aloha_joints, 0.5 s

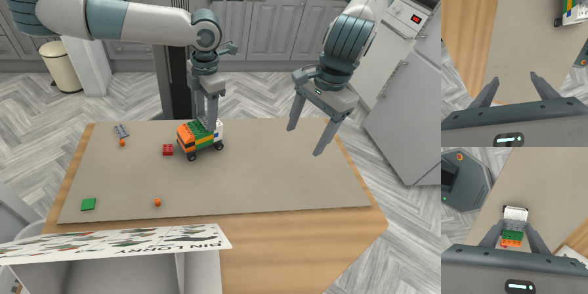R joints 96 2 -96 94 -84 83 -24, 524 116 118, 0 2 -100, 91 42 1, 63. L joints 107 49 -109 89 -79 85 -27, 650 368 158, 0 0 -100, -90 -43 0, 90. Torso joints 568. Base. Camera 1064 92 594, -67 9 -74, 8 100 5
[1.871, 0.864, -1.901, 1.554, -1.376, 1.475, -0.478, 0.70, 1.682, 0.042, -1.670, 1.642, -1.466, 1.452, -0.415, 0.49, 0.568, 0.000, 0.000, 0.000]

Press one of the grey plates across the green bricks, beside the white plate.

[1.875, 0.865, -1.900, 1.557, -1.375, 1.478, -0.477, 0.70, 1.680, 0.037, -1.677, 1.642, -1.467, 1.460, -0.413, 0.41, 0.567, 0.000, 0.000, 0.000]
